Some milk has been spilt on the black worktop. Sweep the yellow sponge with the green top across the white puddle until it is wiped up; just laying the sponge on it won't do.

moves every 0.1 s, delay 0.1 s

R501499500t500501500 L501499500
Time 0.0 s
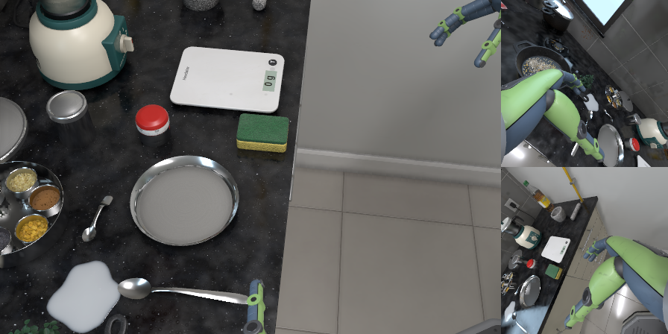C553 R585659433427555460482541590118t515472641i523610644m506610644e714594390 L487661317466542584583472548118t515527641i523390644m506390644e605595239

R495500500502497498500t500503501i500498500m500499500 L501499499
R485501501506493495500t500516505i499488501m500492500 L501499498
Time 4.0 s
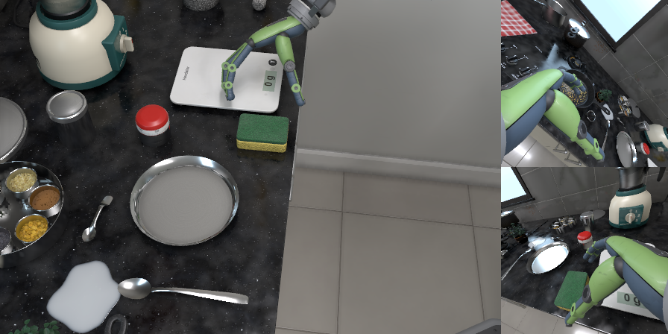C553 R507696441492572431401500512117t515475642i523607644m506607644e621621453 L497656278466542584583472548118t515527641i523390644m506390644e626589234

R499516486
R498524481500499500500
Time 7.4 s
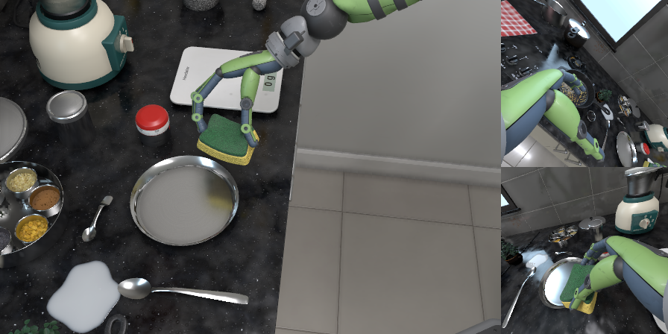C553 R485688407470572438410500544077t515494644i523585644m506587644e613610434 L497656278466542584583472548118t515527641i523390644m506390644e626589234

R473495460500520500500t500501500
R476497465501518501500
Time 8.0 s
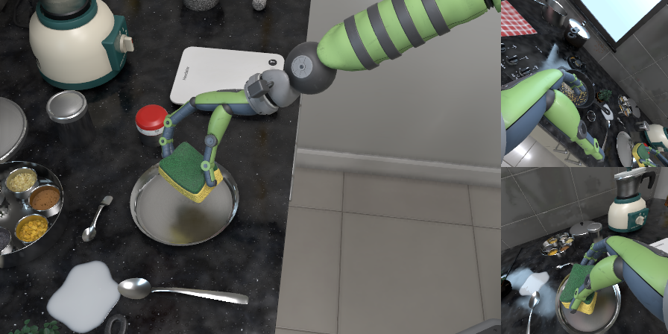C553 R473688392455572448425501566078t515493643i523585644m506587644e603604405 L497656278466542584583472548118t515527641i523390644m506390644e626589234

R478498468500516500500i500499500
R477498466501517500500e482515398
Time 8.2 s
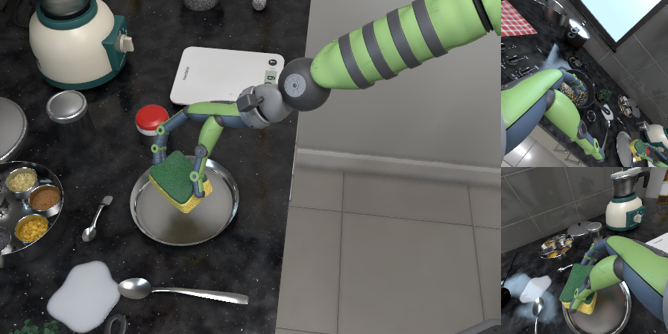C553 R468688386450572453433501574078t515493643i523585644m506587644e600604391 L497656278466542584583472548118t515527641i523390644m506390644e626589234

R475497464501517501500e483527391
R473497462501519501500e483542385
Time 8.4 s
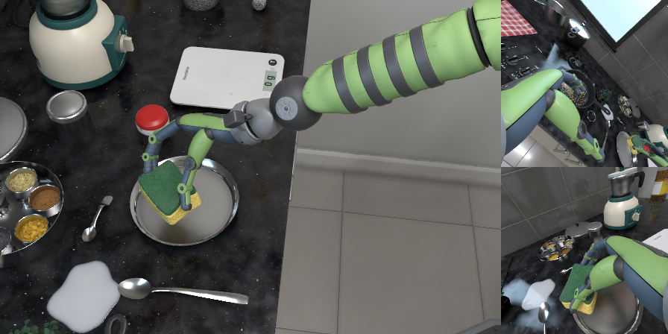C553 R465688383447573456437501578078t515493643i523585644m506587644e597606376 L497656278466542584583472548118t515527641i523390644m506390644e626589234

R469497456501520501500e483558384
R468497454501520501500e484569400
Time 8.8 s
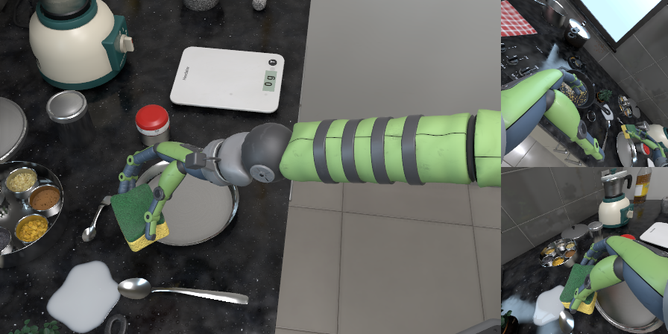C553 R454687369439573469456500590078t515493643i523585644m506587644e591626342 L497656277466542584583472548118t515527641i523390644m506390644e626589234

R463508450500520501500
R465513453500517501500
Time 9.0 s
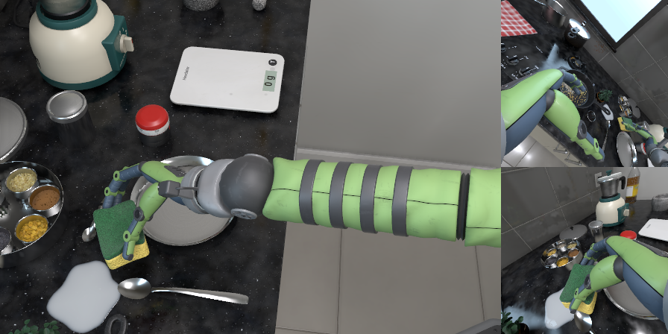C553 R447688361435573477467500594078t515493643i523585644m506587644e588639335 L497656277466542584583472548118t515527641i523390644m506390644e626589234

R469516457500513500500
R476515465500508501500
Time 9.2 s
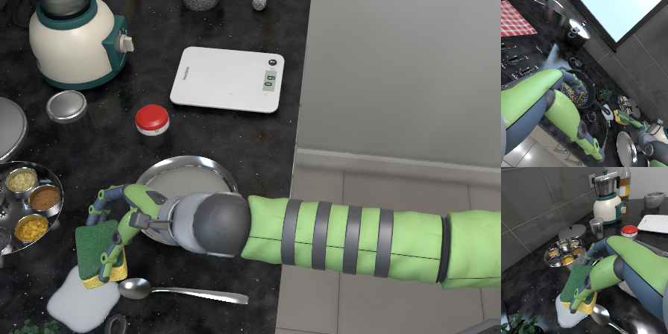C553 R442691354434573483475500597078t515493643i523585644m506587644e582651334 L497656277466542584583472548118t515527641i523390644m506390644e626589234

R482512473
R489508484
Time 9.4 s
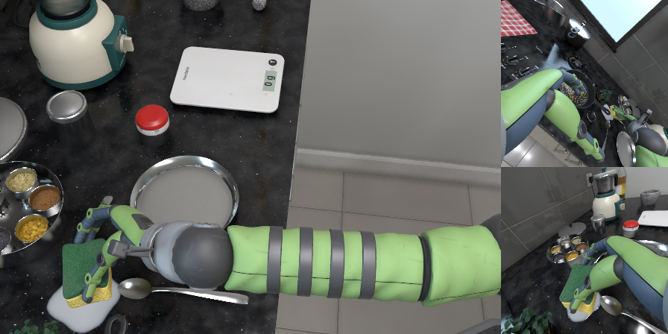C553 R438693349433573485478500598078t515493643i523585644m506587644e578658338 L497656278466542584583472548118t515527641i523390644m506390644e626589234

hold
R499500498499500500500
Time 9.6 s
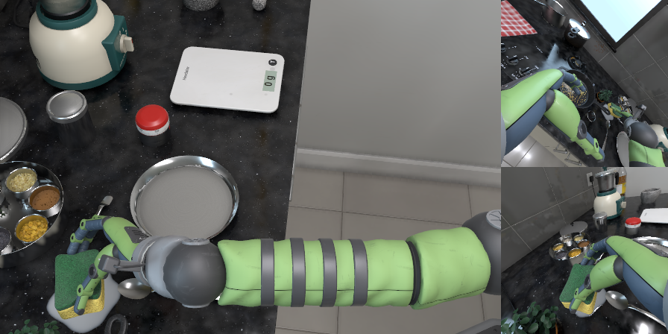C553 R437694347433572486478499598078t515493643i523585644m506587644e576660340 L497656278466542584583472548118t515527641i523390644m506390644e626589234

hold
hold
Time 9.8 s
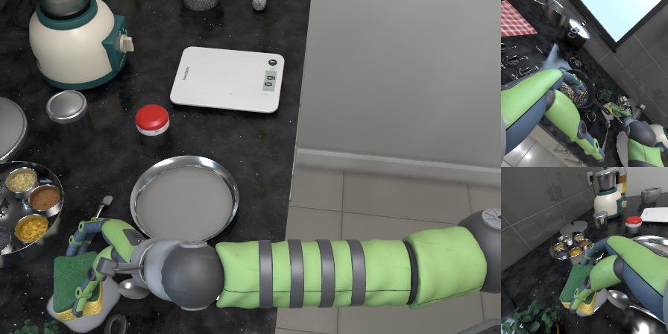C553 R436694347433572485479500598078t515493643i523585644m506587644e576661341 L497656277466542584583472548118t515527641i523390644m506390644e626589234

hold
hold
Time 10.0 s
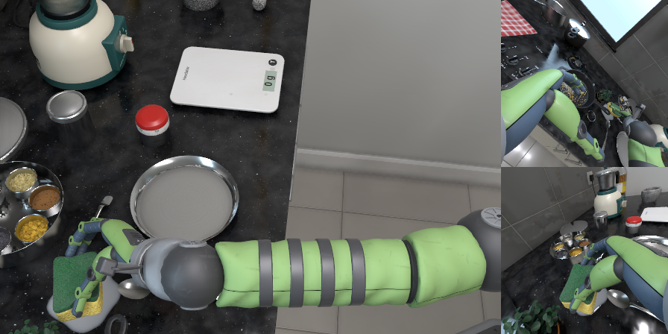C553 R436694347433572485479500598078t515493643i523585644m506587644e576661341 L497656278466542584583472548118t515527641i523390644m506390644e626589234

hold
hold
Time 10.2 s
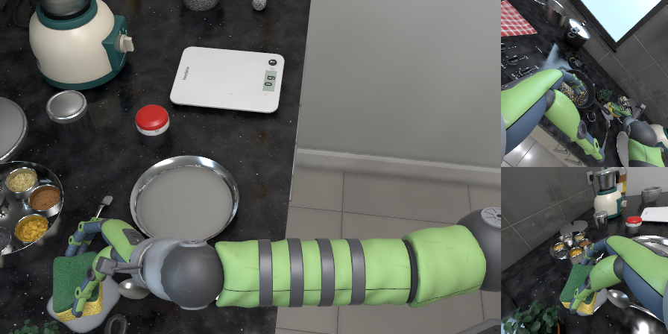C553 R436694347433572485479500598078t515493643i523585644m506587644e576661341 L497656278466542584583472548118t515527641i523390644m506390644e626589234

R502499503
hold
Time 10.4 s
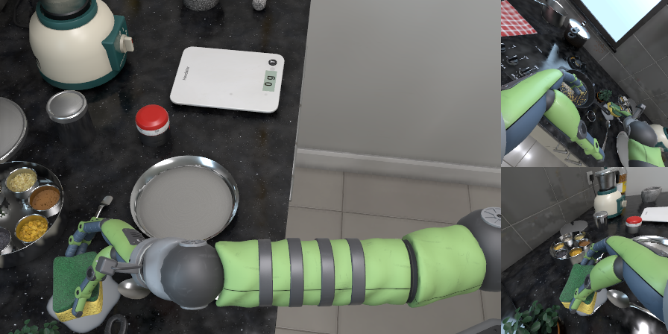C553 R436694347433572485479500598078t515493643i523585644m506587644e576660341 L497656278466542584583472548118t515527641i523390644m506390644e626589234

hold
hold
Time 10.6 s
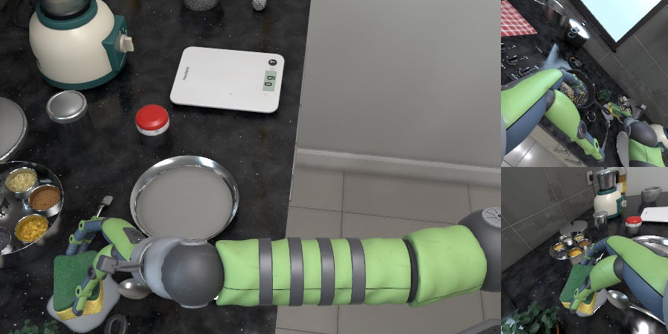C553 R436694347433572485479500598078t515493643i523585644m506587644e576660341 L497656278466542584583472548118t515527641i523390644m506390644e626589234

R502508501
R502518501
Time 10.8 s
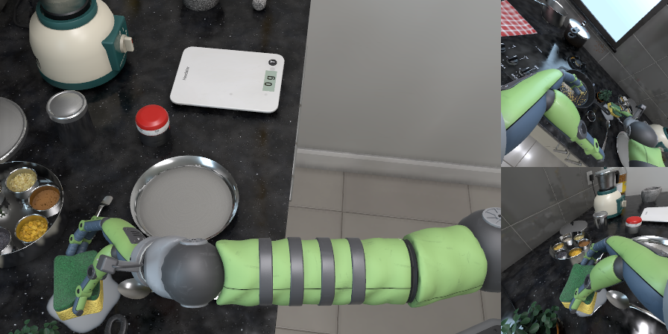C553 R436695347433572485478500598078t515493643i523585644m506587644e576660341 L497656278466542584583472548118t515527641i523390644m506390644e626589234

R502528501
R501531502
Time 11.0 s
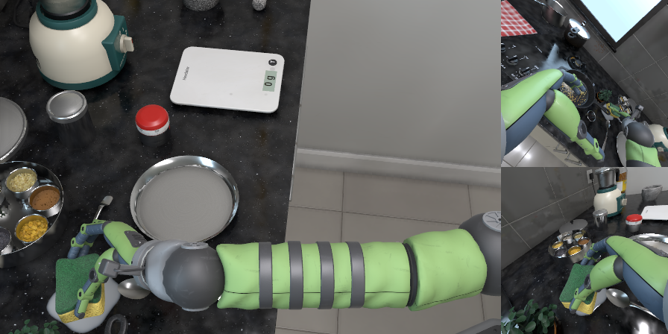C553 R437700347433572485478500598078t515493643i523585644m506587644e577662339 L497656278466542584583472548118t515527641i523390644m506390644e626589234

R501529501
R502524502
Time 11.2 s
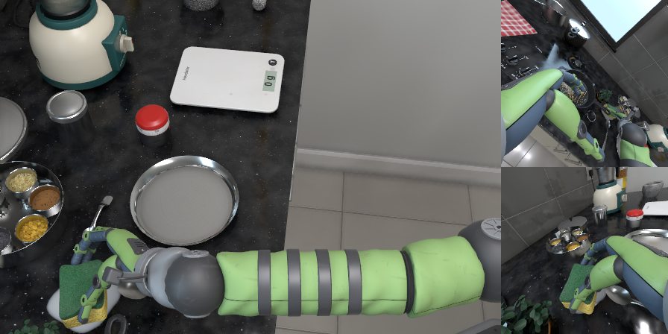C553 R436705347433572485478500598078t515493643i523585644m506587644e577664338 L497656278466542584583472548118t515527641i523390644m506390644e626589234

R509514508500498500500
R516507513500496500500
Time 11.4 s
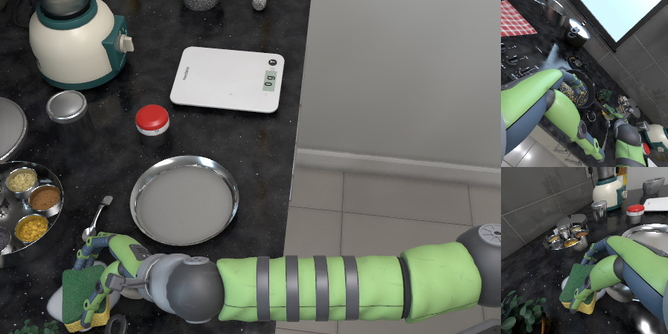C553 R437708348433572485478500598078t515493643i523585644m506587644e577665337 L497656278466542584583472548118t515527641i523390644m506390644e626589234

R516502517500494500500
R511501518500492500500i500499500
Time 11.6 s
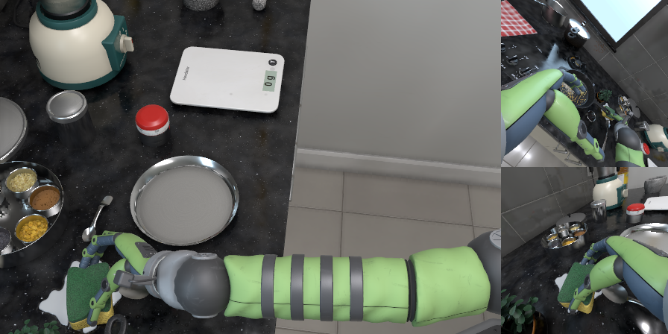C553 R440708350433572482475500597079t516492643i523585644m506587644e580661333 L497656277466542584583472548118t515527641i523390644m506390644e626589234

R502501518501489500500
R495501518501486500500
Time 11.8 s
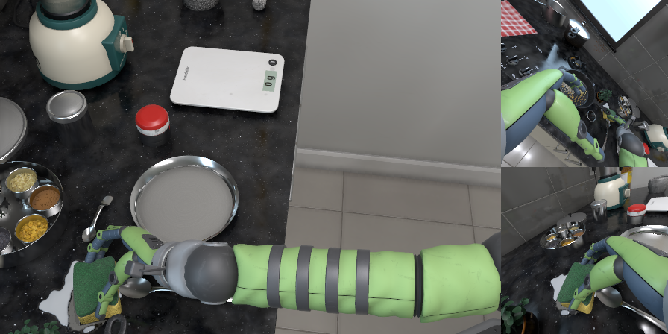C553 R440708353435572478468500595079t516492643i523585644m506587644e581657333 L497656277466542584583472548118t515527641i523390644m506390644e626589234

R487501517501483500500
R481500516500481500500
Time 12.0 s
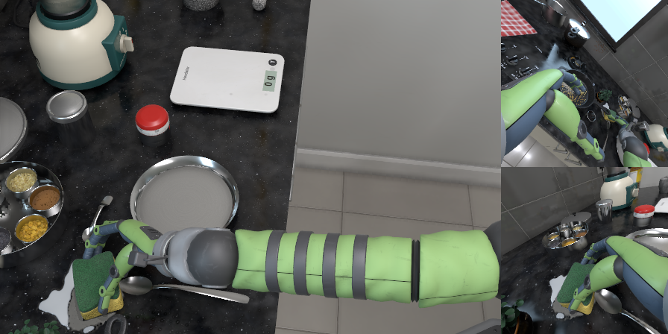C553 R439709355437573473461500592079t516492643i523585644m506586644e580654337 L497656278466542584583472548118t515527641i523390644m506390644e626589234

R476499511500480500500
R474498505500480500500
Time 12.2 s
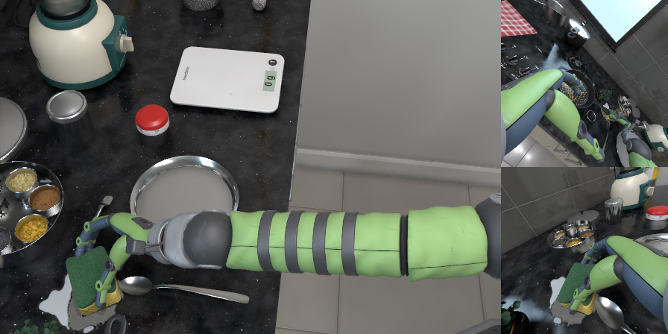C553 R435709356441573465449500586079t516492643i523585644m506586644e576651345 L497656278466542584583472548118t515527641i523390644m506390644e626589234

R476498497500481500500
R480498491500482501500
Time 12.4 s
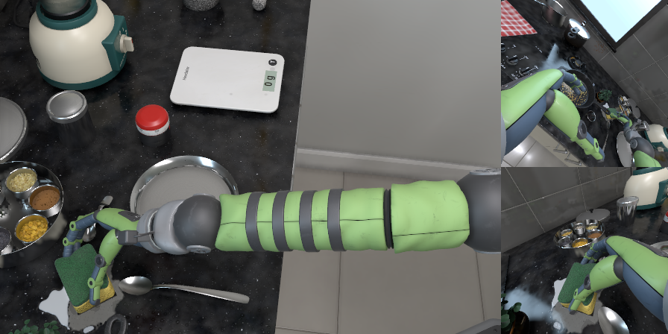C553 R432709356445573460442500581079t516492643i523586644m506587644e573652354 L497656278466542584583472548118t515527641i523390644m506390644e626589234

R485498483500483501500
R491498476500484501500
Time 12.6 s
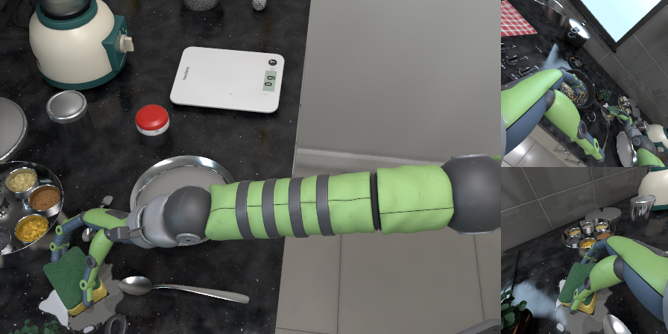C553 R428709353449573454433500574080t515492643i523586644m506587644e570654360 L497656278466542584583472548118t515527641i523390644m506390644e626589234

R497498471499485501500
R503498471499486501500
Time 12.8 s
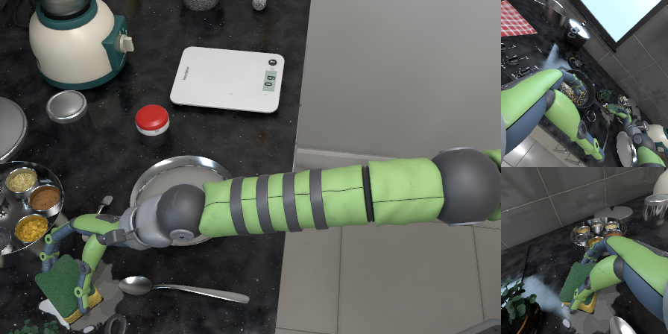C553 R428709349452573451428500569079t515492643i523586644m506587644e569657363 L497656278466542584583472548118t515527641i523390644m506390644e626589234

R507499477499487500500
R511499485500488500500
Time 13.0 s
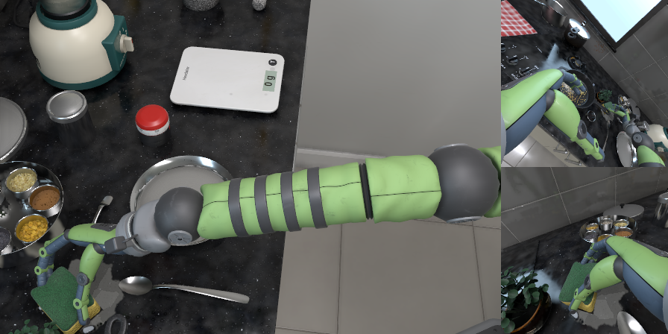C553 R429708343457573446422500562079t515492643i523586644m506587644e569656364 L497656278466542584583472548118t515527641i523390644m506390644e626589234

R515499494500488500500
R518498499500488500500
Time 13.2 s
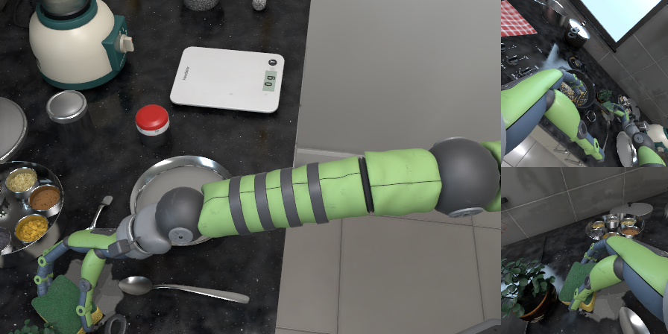C553 R431708342460573444419500558079t515492643i523586644m506587644e569653366 L497656278466542584583472548118t515527641i523390644m506390644e626589234

R517489504500490500500
R514479508
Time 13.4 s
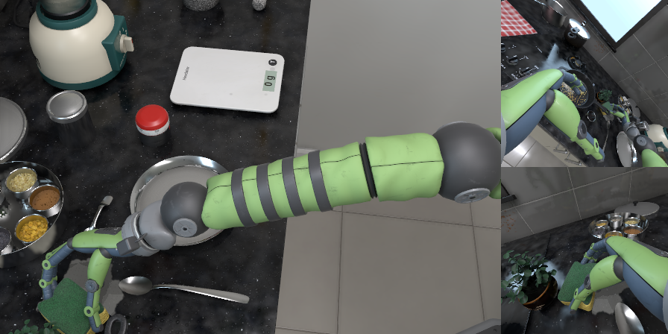C553 R434708342463573442415500553079t515492643i523586644m506587644e570648370 L497656278466542584583472548118t515527641i523390644m506390644e626589234

R515469514500496500500
R518462522500497500500
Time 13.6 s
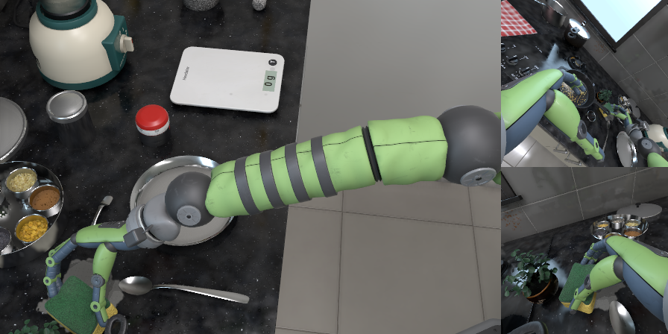C553 R436704344465573441414500551079t515492643i523586644m506587644e572643372 L497656277466542584583472548118t515527641i523390644m506390644e626589234

R524460531499496500500
R529462538499495500500e521456539
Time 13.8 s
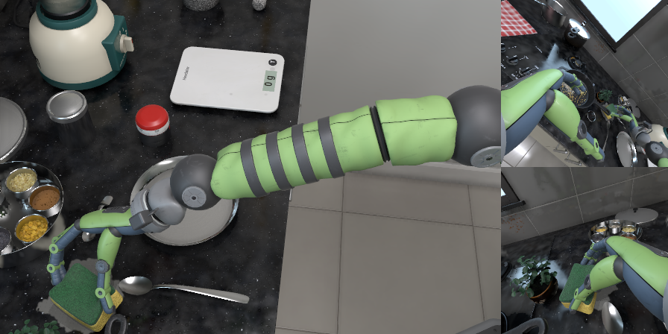C553 R439697348466573440413500549079t515493643i523586644m506587644e574636377 L497656277466542584583472548118t515527641i523390644m506390644e626589234

R531469541500494500500e522460543
R531476540500494500500e521467542
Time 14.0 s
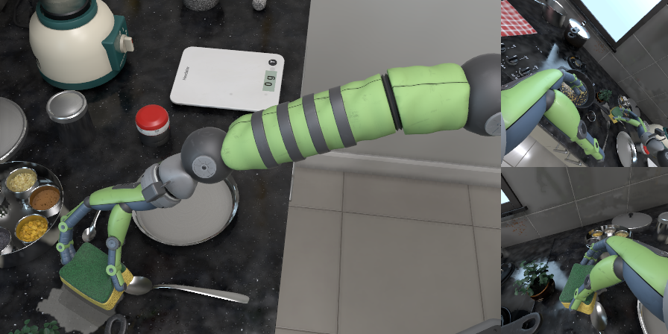C553 R446691356468572439411500546079t515493643i523586644m506587644e578629384 L497656278466542584583472548118t515527641i523390644m506390644e626589234

R527483534500495500500e518475538
R523489528
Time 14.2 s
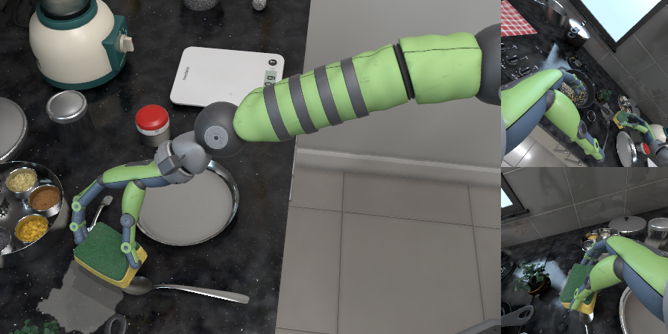C553 R449689360469572438410500544079t515493643i523586644m506587644e582623391 L497656278466542584583472548118t515527641i523390644m506390644e626589234

R515493518500498500500
hold
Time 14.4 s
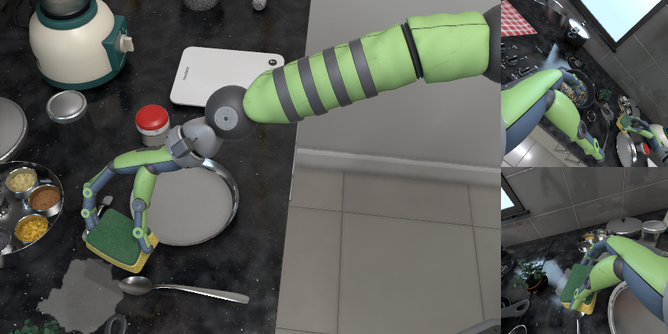C553 R452688364470572438410499543079t515493643i523586644m506587644e584621395 L497656278466542584583472548118t515527641i523390644m506390644e626589234

hold
hold
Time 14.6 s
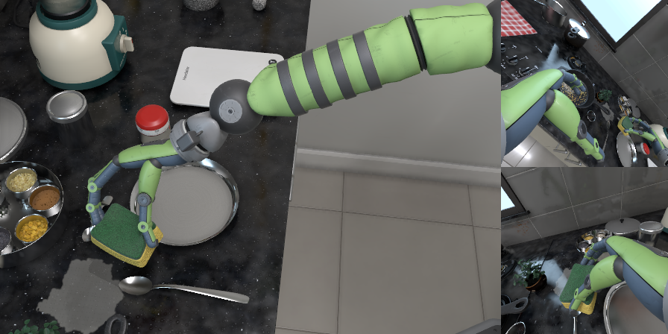C553 R452687365470572438410499543079t515493643i523586644m506587644e584620396 L497656278466542584583472548118t515527641i523390644m506390644e626589234

hold
R508499509
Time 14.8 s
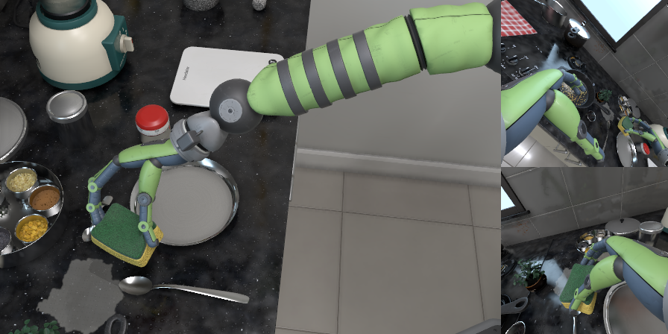C553 R453687365470572438409500543079t515493643i523586644m506587644e584620396 L497656278466542584583472548118t515527641i523390644m506390644e626589234

R515499518500499500500
R524498530500497500500
